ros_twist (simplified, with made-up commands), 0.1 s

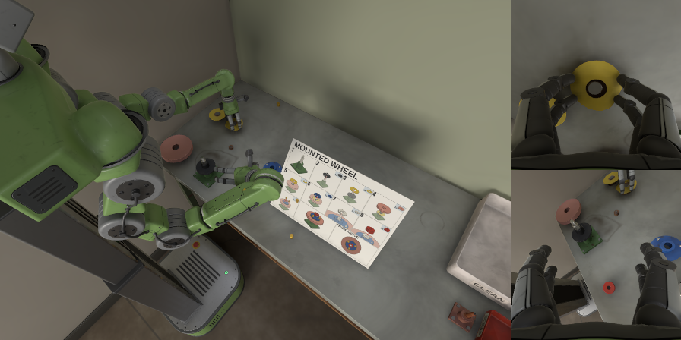R 363 -154 189, 17 76 -62, 82 -46 -33, 126, tips 18 -74 147, 18 74 147, -18 74 147, -18 -74 147. L 630 144 36, 0 0 -100, -50 -86 0, 60, tips 19 38 147, 18 -38 146, -18 -38 146, -18 38 147. Base. Camera 21 -627 1017, 38 42 -82, 65 -76 -8

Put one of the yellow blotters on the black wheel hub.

right_twist: {linear: {x: 0.000, y: 0.000, z: 0.000}, angular: {x: 0.00, y: 0.00, z: 0.00}}
right_gripper: {position: 0.126}
right_thumb: {thumb_x: 0.000, thumb_y: 0.000, thumb_z: 0.000}
right_index: {index_x: 0.000, index_y: 0.000, index_z: 0.000}
right_middle: {middle_x: 0.000, middle_y: 0.000, middle_z: 0.000}
right_ring: {ring_x: 0.000, ring_y: 0.000, ring_z: 0.000}
left_twist: {linear: {x: -0.023, y: -0.007, z: 0.040}, angular: {x: 0.00, y: 0.00, z: 0.00}}
left_gripper: {position: 0.061}
left_thumb: {thumb_x: 0.000, thumb_y: 0.000, thumb_z: 0.000}
left_index: {index_x: 0.000, index_y: 0.000, index_z: 0.000}
left_middle: {middle_x: 0.000, middle_y: 0.000, middle_z: 0.000}
left_ring: {ring_x: 0.000, ring_y: 0.000, ring_z: 0.000}
cmd_vel: {linear: {x: 0.000, y: 0.000}, angular: {z: 0.00}}
